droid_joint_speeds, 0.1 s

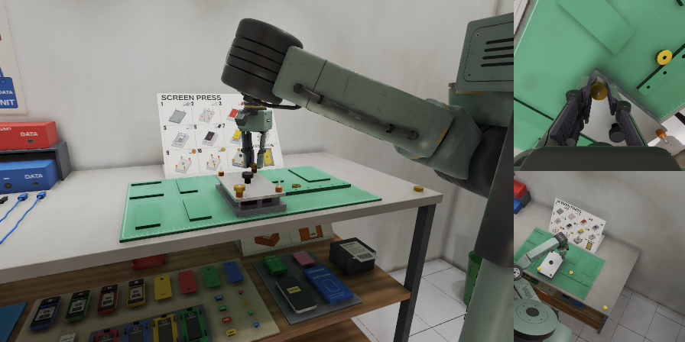R joints -73 111 88 97 69 89 -154, 700 199 83, 0 0 -100, -76 -65 0, 23. Torso joints 593. Base. Camera -40 462 284, 90 -33 -28, -34 -94 1

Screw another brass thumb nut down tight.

[0.01, -0.17, -0.15, 0.00, 0.15, 0.16, 1.86, 0.90, 0.000, 0.000, 0.000, 0.00]
